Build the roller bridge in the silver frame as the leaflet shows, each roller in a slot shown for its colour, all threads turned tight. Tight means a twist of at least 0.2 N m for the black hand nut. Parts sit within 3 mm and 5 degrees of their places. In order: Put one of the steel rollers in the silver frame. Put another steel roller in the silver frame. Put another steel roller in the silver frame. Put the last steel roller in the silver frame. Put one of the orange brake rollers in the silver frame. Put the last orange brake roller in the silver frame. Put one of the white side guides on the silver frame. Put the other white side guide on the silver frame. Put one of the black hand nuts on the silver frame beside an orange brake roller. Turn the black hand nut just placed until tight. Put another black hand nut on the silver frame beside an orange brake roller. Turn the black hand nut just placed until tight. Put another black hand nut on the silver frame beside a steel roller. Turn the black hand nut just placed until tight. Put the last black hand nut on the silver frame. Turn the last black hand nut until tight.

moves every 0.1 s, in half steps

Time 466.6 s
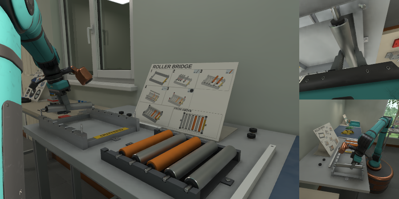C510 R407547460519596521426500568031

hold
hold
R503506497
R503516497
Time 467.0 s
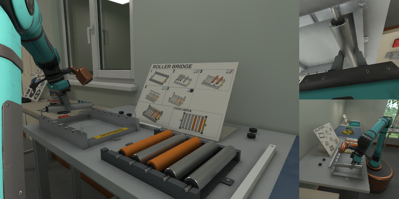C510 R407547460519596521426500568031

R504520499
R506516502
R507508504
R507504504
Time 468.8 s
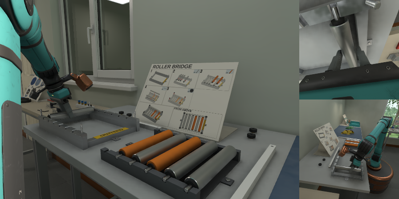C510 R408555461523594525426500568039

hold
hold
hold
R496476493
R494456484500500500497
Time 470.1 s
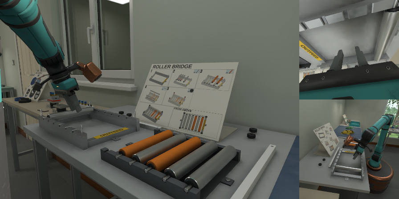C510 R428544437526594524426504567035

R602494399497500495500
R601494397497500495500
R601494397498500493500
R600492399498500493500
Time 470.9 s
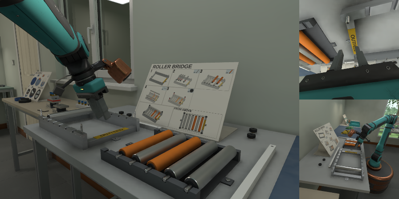C510 R463542403531593521426509567035

R600494399496500493500
R600492399
R600492399498500493500
R600492399498500493500
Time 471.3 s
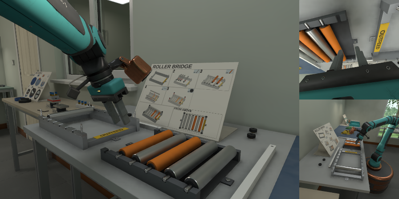C510 R480542386534592520427512567035

R600494399498500493500
R602492401498500493500
R602492399498500493500
R600492399496500493500
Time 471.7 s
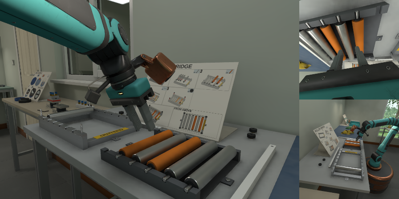C510 R497541369536591519427515566035

R600494401
R597494402496502493500
R596498408
R594504414498502493500
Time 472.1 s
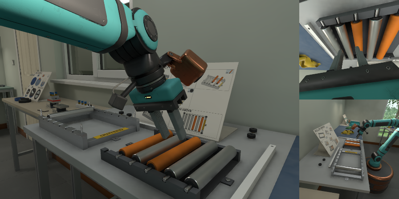C510 R514541352539591517428518566035

R584518434497500495500
R570534455497500495500
R551542479
R537540494
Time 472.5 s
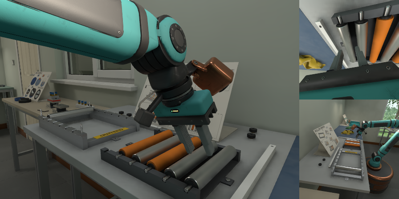C510 R525546345540590517428520566035

R520526501
hold
R502504501
hold
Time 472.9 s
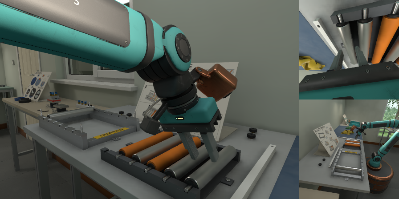C510 R527549346541590516428521566035

hold
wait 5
R505512504
R513528506
R519540507
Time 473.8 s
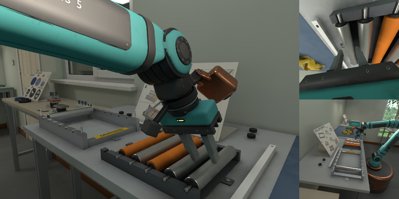C510 R528551346541590516428521566035

R519544507
R519540507
R517536507
R512522503
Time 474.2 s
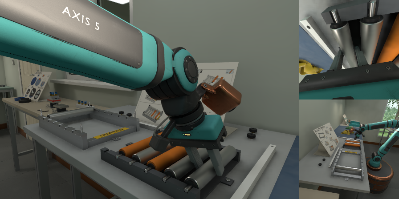C510 R531559348541590516428521566035

R504510501
hold
hold
R499498498500500500465
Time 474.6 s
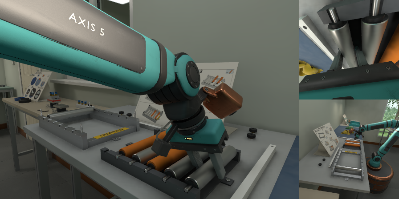C510 R532560348541590516428521566035

hold
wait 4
R501498498
R501496496
R504494495
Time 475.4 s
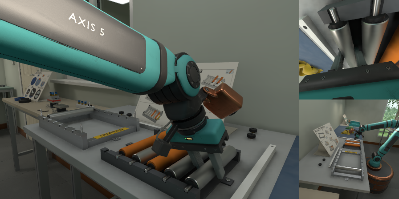C510 R532560348541590516428521566031

R504492493
R506492491
R506490491
hold
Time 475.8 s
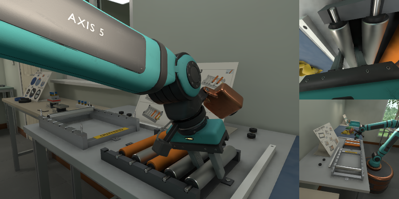C510 R532560348540590516428520566031

R506490491
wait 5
R509490490
hold
R509488488
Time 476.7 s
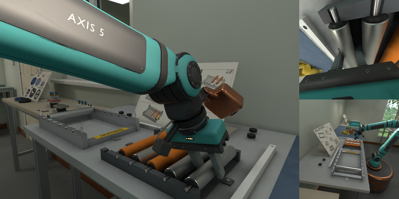C510 R532560348540590517428520566031

hold
hold
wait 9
R512486487
hold
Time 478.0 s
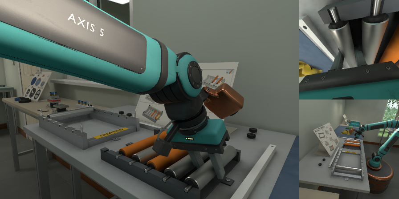C510 R532560348539590517427519566031

hold
hold
hold
hold
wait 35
